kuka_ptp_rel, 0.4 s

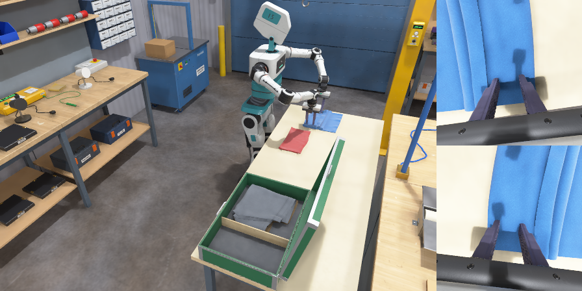R joints 76 32 -99 99 -100 66 -22, 434 -81 22, 0 18 -98, 100 0 0, 40. L joints 83 37 -107 98 -94 61 -28, 446 119 23, 0 -18 -98, -100 0 0, 41. Torso joints 397. Base. Camera 842 -2290 1319, -40 72 -57, 89 46 -4

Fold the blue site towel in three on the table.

R: PTP_REL {A1 -0.01, A2 -0.32, A3 0.16, A4 -1.07, A5 0.40, A6 0.01, A7 -0.84}
L: PTP_REL {A1 0.13, A2 -0.58, A3 0.03, A4 -0.84, A5 -0.03, A6 0.37, A7 -0.16}
L: GRIP(38.9)
